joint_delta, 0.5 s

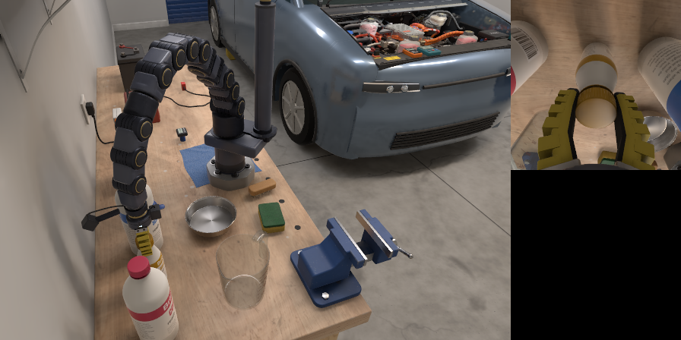R joints -2 15 -2 21 4 16 48, 455 33 151, 1 -1 -100, -71 -71 0, 33. Camera 820 480 765, -71 -33 -62, -43 90 1

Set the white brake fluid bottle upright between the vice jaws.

R487474495501511525512490
